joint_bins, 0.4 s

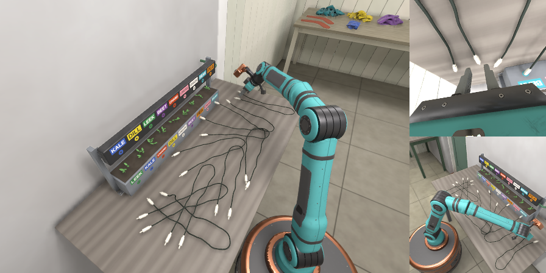R joints 35 20 85 30 57 -65, 824 -416 57, 52 16 -84, -29 96 0, 28. Camera 128 497 833, 53 -45 -72, -66 -75 -2

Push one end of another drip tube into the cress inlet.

130 129 141 156 110 105 66
